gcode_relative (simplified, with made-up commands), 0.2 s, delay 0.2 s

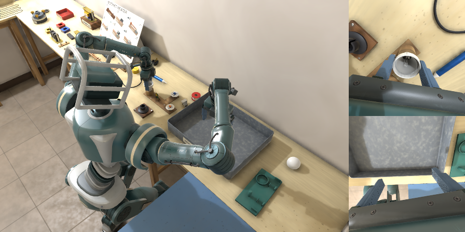R 334 -356 213, 0 0 -100, 0 -100 0, 110. L 471 165 72, -2 -1 -100, 91 42 -2, 54. Base. Camera -382 -702 1109, 53 43 -74, 60 -80 -3

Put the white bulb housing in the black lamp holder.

T2 G91 G1 X-3.2 Y-1.9 Z1.1 A0.5 B-1.7 C-0.2 S44.2
